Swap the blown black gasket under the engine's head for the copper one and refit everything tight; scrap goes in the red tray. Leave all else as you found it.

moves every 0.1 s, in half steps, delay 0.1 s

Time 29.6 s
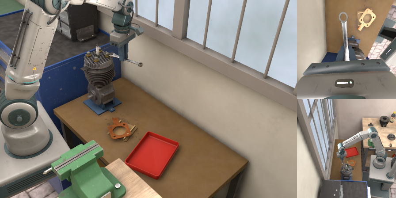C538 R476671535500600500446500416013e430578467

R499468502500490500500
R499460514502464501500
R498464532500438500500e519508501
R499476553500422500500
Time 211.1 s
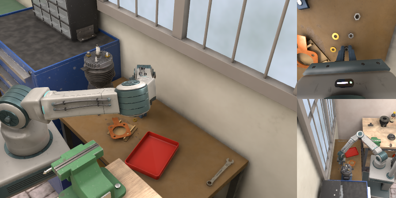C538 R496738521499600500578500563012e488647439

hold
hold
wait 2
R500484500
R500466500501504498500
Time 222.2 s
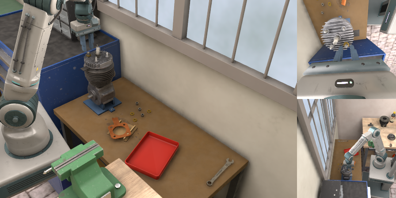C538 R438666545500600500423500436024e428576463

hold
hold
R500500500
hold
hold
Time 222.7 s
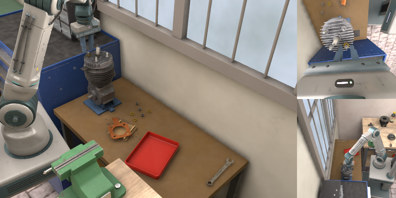C538 R438667545500600500423500436024e429577464

R500510500
R500518500
R500522500
R500518500
R500512500
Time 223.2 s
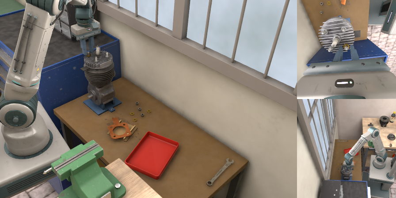C538 R438670545500600500423500436024e430577464

hold
hold
R501500498500500500476
hold
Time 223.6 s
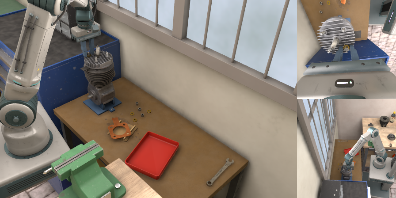C538 R438671545500600500423500436024e431578465

R500500500
hold
R500500500500492500500
R500500500500456500500e523508496
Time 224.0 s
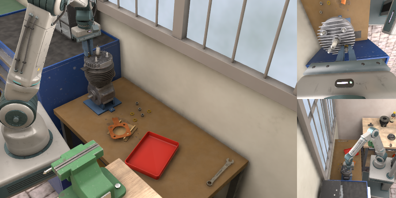C538 R438671545500600500423500436012e431577465

R500500500500416500500
R500500500500392500500e553524491
R498498499500388500500
R499498497502388501500e562534490
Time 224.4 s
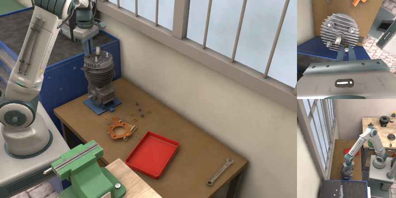C538 R438671545500600500453500412012e437580464

R499498497502388501500
R499498497502388501500e565542493
R499498497502388501500
R499498497502388501500e563550499
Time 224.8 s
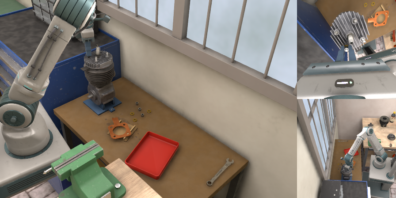C538 R438671546501600500539500408012e449587462

R499498497500388500500
R499498497500388500500e559556504
R499498497501388503500
R499498497501388503500
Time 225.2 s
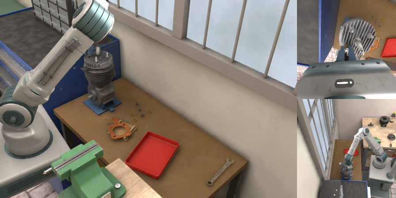C538 R438672546501600500593499463012e461597462

R499498497500388500500e546556509
R500498496500386500500
R500496496501386503500e541558512
R500496496501388503500
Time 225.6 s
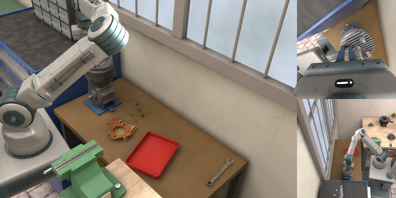C538 R438672546501600500591499541012e471609464

R501496496500388500500e533558515
R501496496500388500500
R501496496500388500500e525556518
R501496496500388500500
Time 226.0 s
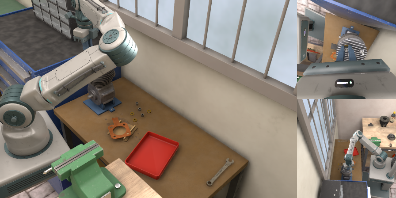C538 R438672546500600500535500594012e477620467

R501496496502388501500e512530509
R501496496502388501500e507518505
R501496496500394500510e499494497
R501496496500432500500e494484493
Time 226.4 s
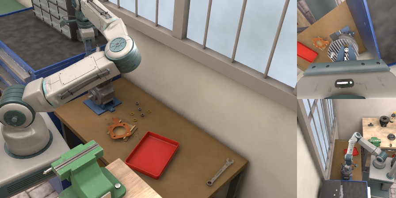C538 R437672546500600500467500595012e480627470

R499498497500472500500
hold
R499500502500508500500
R500500500500546500500
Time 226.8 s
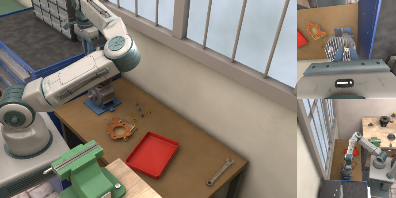C538 R438671545500600500433501574022e479625469

R500500500500588500500e485460483
R501500498500612500500
R500500500500616500500e473446481
R498500499500616500500
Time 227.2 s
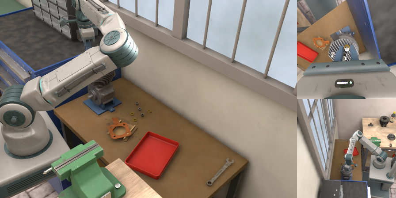C538 R438671545500600500477500597022e476618467

R500500500499618502500e467446485
R500498500499618502500
R500498500498616499500e459446490
R500500500498616499500
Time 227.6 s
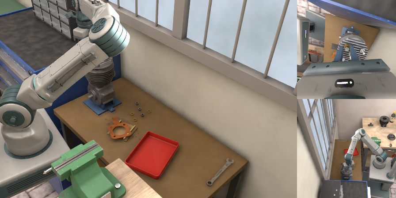C538 R438671545500600500556500583022e469607463

R500500500500616500500e452446492
R500500500500616500500
R500500500500616500500e445448498
R499500502500616500500
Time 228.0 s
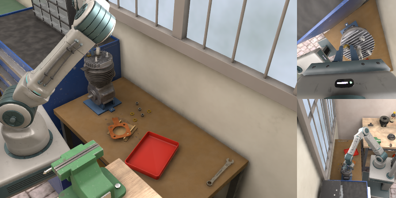C538 R438671545500600500599500516022e459595462

R500500500499616502500e439454502
R498498499499616502500e438458506
R500498500498616499500
R500500500498616499500e438464510
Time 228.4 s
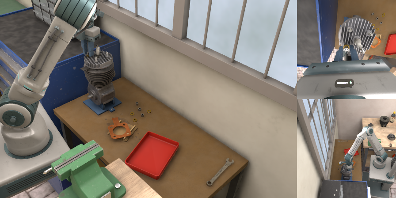C538 R438671545500600500579500439022e447585462

R499500502500616500500
R500500500500616500500e447476509
R500500500500616500500
R500500500500616500500
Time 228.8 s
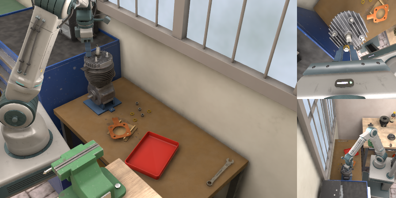C538 R438671545500600500509500400022e434579464

R500500500500616500500e460486510
R500500500500616500500
R502500501500616500500
R500500500497616501500
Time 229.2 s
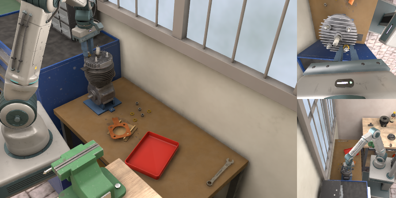C538 R438671545500600500433500426022e426576466

R500498500497610501500e480496507
R500500500500572500500
hold
hold
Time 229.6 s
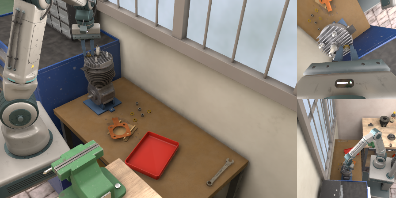C538 R438671546500600500401500487022e421575468

R500500500500500500478
hold
hold
hold
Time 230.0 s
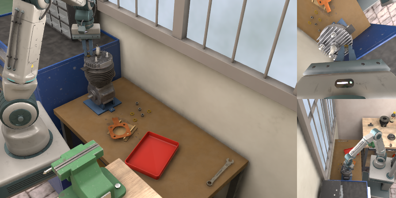C538 R438671545500600500401500490012e420575468

hold
hold
R500500500500454500500
R500500500500408500500e524506494
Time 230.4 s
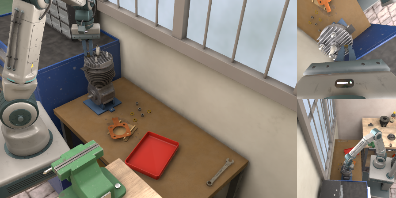C538 R438671545500600500401500489012e420574468

R501500498500384500500
R501500498500384500500
R501500498500384500500e536510490
R501500498500384500500
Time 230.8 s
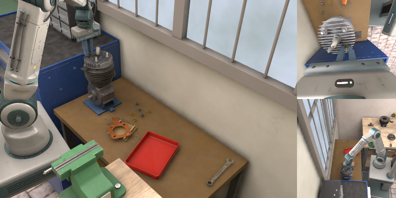C538 R438671545500600500425500434012e425576466

R501498498502384501500
R501498498502384501500e550520487
R501498498500384500500
R501498498500384500500
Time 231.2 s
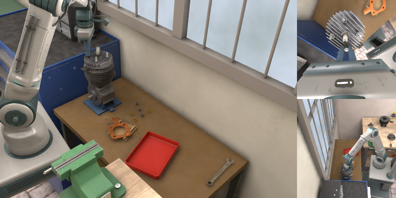C538 R438671545500600500507500400012e434579464

R501498498502384501500e562532490
R501498498502382501500
R499498497502382501500e569544493
R499498497502384501500
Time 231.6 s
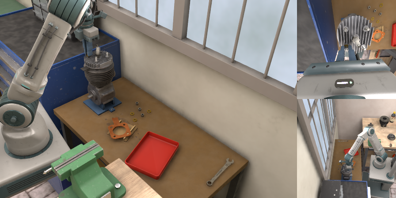C538 R438671546500600500571499430012e446585462

R499498497502384501500
R499498497501384503500e562554501
R499498497499384502500
R499496497500384500500e557560507
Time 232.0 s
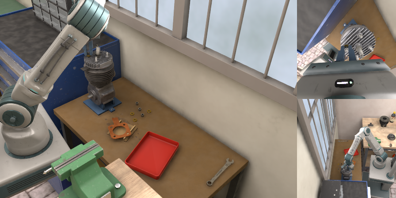C538 R438671546500600500599500515012e458594462

R499496497500384500500
R499496497501384503500
R500496496501384503500e542558512
R501496496502384501500
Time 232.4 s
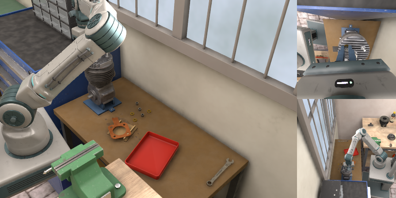C538 R438671546501600500565500576012e469606464

R501496496500382500500e537560516
R500496496500382500500
R500496496500384500500e528558517
R501496496500392500510
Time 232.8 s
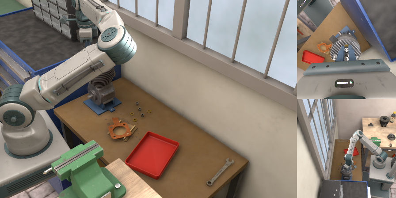C538 R438671546500600500478500598012e476618467

R501496496500430500500
R499498497502470501500
hold
R498500499500508500500
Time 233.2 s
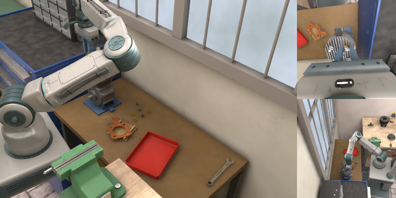C538 R438671545500600500433500574022e479625469

R500500500497548501500e491480495
R500500500497588501500
R500500500500612500500e477450482
R498500499500616500500
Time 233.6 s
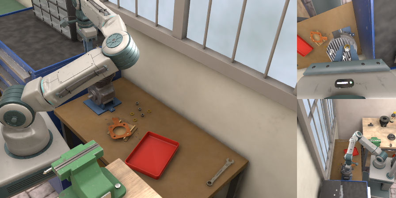C538 R438671545500600499458500591022e478621468

R498500499498618499500e470446484
R500500500498618499500
R499500502500618500500e462444487
R500500500500616500500
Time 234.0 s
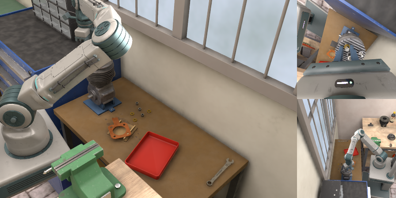C538 R438671545500600499538500592022e471610464

R500498500500616500500e455444489
R500498500498616499500
R500500500499618502500e448448495
R500500500500618500500
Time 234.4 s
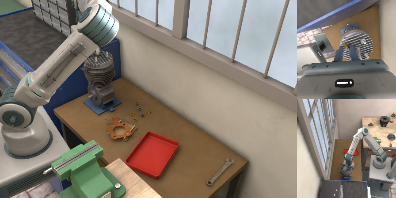C538 R438671545500600500594500535022e462598462

R500500500500616500500e442452499
R497500501498616499500
R499500502499616502500e440458505
R500498500500618500500
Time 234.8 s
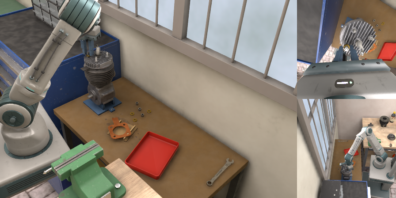C538 R438671545500600500589500455022e450587462

R500500500500616500500e440466506
R500500500498616499500
R502500501500616500500e449476510
R500498500500618500500
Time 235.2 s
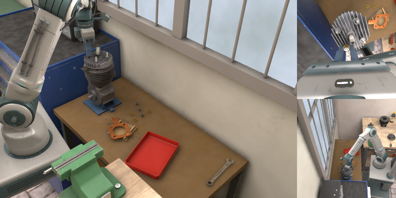C538 R437671545500600500537500407022e437580464

R500500500500618500500
R500500500500616500500e460488510
R500500500500616500500
R501500498499616502500
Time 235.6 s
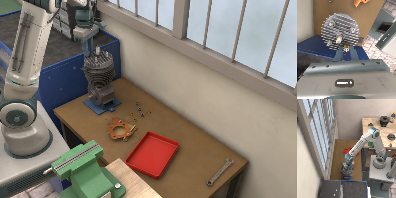C538 R438671545500600500457500410022e427576466

R500500500497616501500
R500500500498610499500
R500500500500572500500e489498502
hold
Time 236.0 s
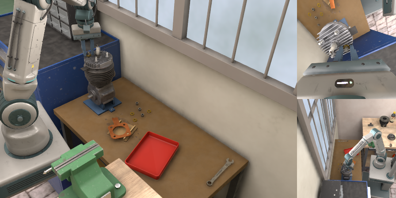C538 R438671545500600499402500479022e421575468

R500500500500504500500
R500500500500500500478
R500500500
hold
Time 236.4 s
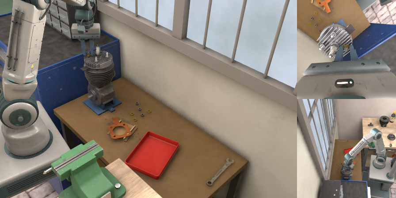C538 R438671546500600500400500492012e421575468

hold
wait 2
R501500498500454500500
R501500498500408500500
R501500498500384500500e527506491
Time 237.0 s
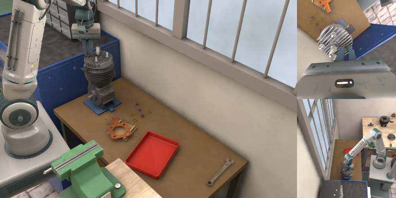C538 R438671546500600500402500482012e421575467

R501500498500384500500
R501500498500382500500e536510490
R501500498502382501500
R501500498502382501500e546516488
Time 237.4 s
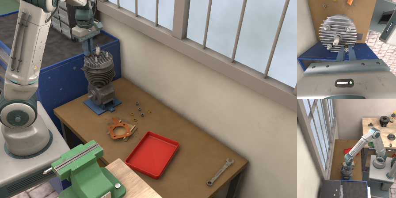C538 R438671545500600499438500422012e427576466

R501500498502384501500
R501500498502384501500e554522489
R501500498502384501500
R501498498502382501500e564532491
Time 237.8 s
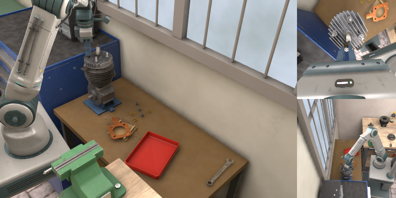C538 R438671545500600500526500403012e436580464

R501498498502382501500
R501498498502384501500e568544492
R501498498500384500500
R501498498502384501500e565552498
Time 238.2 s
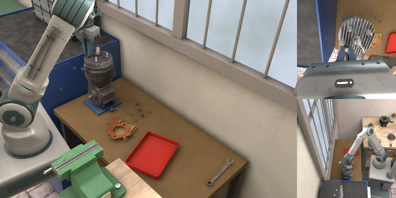C538 R438671545500600500589500453012e449587462

R501498498502382501500
R501498498502382501500e561556504
R499498497502382501500
R499498497502384501500e553560508
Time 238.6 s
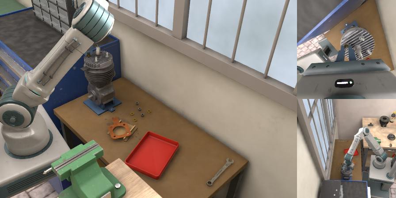C538 R438671546500600500594500534012e461597462

R499498497500384500500
R499498497500384500500
R500496496502382501500e540560513
R500496496502382501500
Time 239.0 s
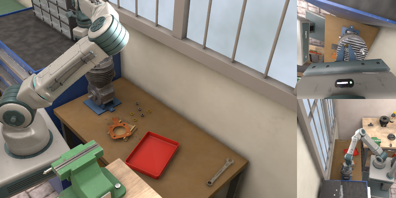C538 R438671546500600500549500587012e471609464

R500496496500382500500
R500496496500384500500e527556519
R500496496500390500510
R500496496500428500500
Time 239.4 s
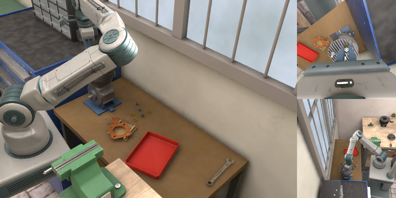C538 R438671546500600500459500591012e477621468

hold
hold
R499502502499508502500
R500500500499546502500e494484493
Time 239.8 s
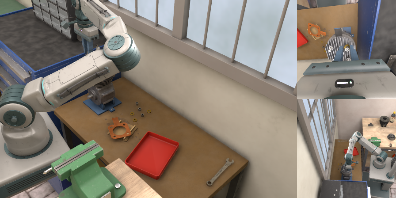C538 R438670545500600500433500574022e479625469

R500500500500588500500
R498500499498612499500e475446482
R498500499498618499500e472446483
R500500500500618500500
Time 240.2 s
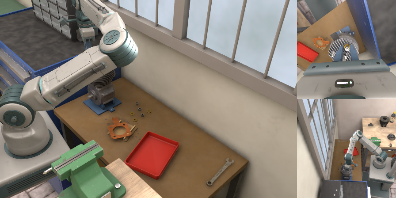C538 R438671545500600500467500595022e476618467

R500500500500618500500e465444484
R498500499500618500500
R499500502497618501500e457444490
R500498500498618499500
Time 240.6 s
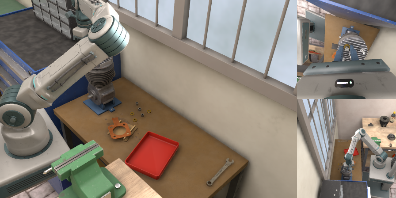C538 R438671545500600500557500582022e469606463

R500498500500618500500e452446492
R500500500500618500500
R500502500499616502500e446450496
R500500500498616499500e440450500
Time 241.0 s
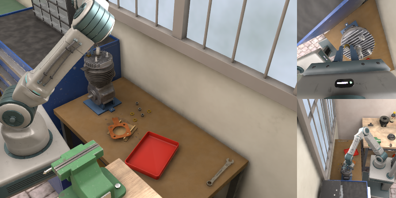C538 R437671545500600500597500524022e459595462

R500498500498618499500
R500500500500618500500e437456503
R500500500500618500500
R500500500500616500500e439466508
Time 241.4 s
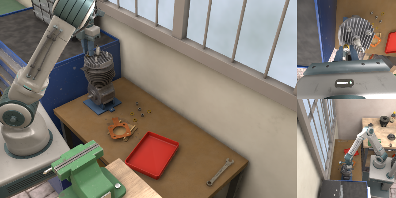C538 R438671545500600499583500444022e446585462

R499498502500616500500
R500500500500616500500e446476511
R500500500500618500500
R500500500500618500500
